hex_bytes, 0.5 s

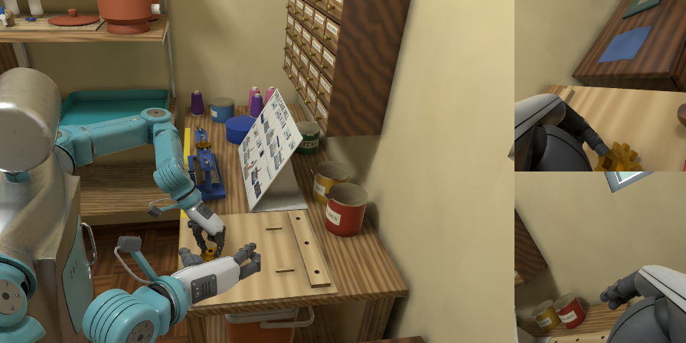R -55 469 479, -3 40 92, 100 -2 4, 96, tips 15 -12 123, 21 106 124, 4 106 125. L -104 713 735, 1 100 0, -93 0 37, 9, tips 15 -30 124, 16 -64 125, 6 -44 65. Base. Camera 1616, 1 54 84, 100 -3 0

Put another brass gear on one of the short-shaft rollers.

80080080080080080000080080080080080080080080080032F8FB55A8027FD734FFF8008008008008008008008007EE800800800
